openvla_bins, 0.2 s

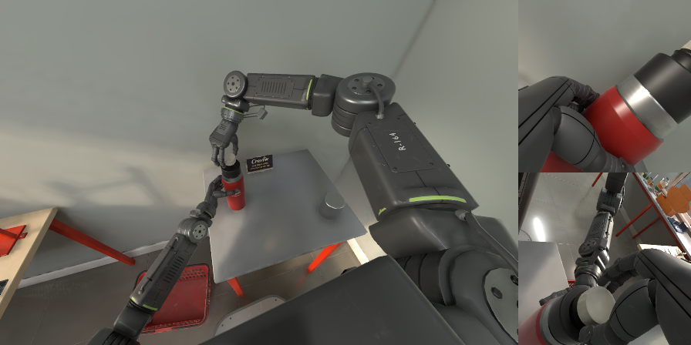R -95 -44 537, 0 66 75, -57 62 -55, 48, tips 12 9 105, 20 69 105, 5 70 105, -9 34 56, -18 32 50. L -97 37 627, 87 -38 33, 50 65 -57, 69, tips 13 1 105, 18 -81 106, 4 -81 105, -10 -81 102, -23 -79 90. Base. Camera 642, 0 -66 -75

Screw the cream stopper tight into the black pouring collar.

128 127 128 129 127 127 152 128 128 128 128 128 128 128 128 128 128 128 128 128 128 128 128 128 127 128 128 128 171 128 128 128 128 128 128 128 128 128 128 128 128 128 128 128 128 128 128
